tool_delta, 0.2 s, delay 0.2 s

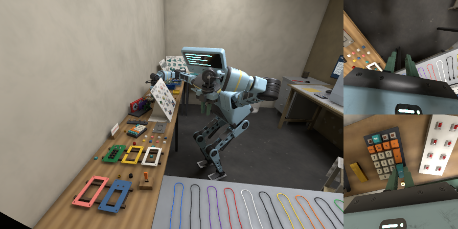R -212 595 1587, -15 99 3, 17 -1 99, 17. L 187 394 785, 1 100 1, 67 0 -74, 26. Base. Camera 645, 0 46 89, 100 1 0

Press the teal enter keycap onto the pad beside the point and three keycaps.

R500500500500500500515 B500500500
